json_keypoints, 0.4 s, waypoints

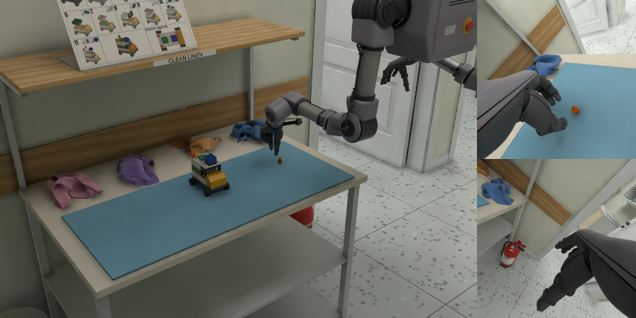R 330 -310 238, 0 0 -100, 100 0 0, 96, tips 15 -12 123, 26 105 124, 5 106 125, -16 106 122, -40 102 103. L 434 239 71, 0 0 -100, -86 50 0, 35, tips 15 -22 124, 23 -72 125, 5 -72 125, -11 -40 66, -27 -37 59. Base. Camera -946 1432 935, 72 -53 -44, -60 -80 -1
{"right": {"points": [330.3, -309.9, 358.1, 271.8, -310.3, 238.3, 387.8, -310.2, 237.8], "thumb": [15.0, -12.1, 123.1], "index": [25.9, 105.4, 124.4], "middle": [5.0, 106.3, 125.3], "ring": [-16.1, 106.2, 121.7], "little": [-39.7, 102.0, 103.2]}, "left": {"points": [434.0, 239.1, 191.2, 410.8, 253.3, 71.1, 458.2, 225.7, 71.2], "thumb": [14.7, -22.3, 124.0], "index": [22.8, -72.3, 125.0], "middle": [5.0, -71.9, 125.3], "ring": [-11.3, -40.2, 66.1], "little": [-27.0, -37.5, 59.2]}, "base": [0.0, 0.0, 0.000]}

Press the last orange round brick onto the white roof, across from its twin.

{"right": {"points": [330.3, -310.0, 358.1, 271.8, -310.5, 238.3, 387.8, -310.3, 237.9]}, "left": {"points": [423.1, 220.3, 167.6, 400.0, 234.5, 47.6, 447.2, 207.0, 47.7], "thumb": [14.8, -22.4, 124.0], "index": [22.7, -71.6, 125.0], "middle": [5.0, -71.4, 125.3], "ring": [-11.5, -40.1, 65.4], "little": [-27.0, -37.5, 59.3]}, "base": [0.0, 0.2, 0.000]}
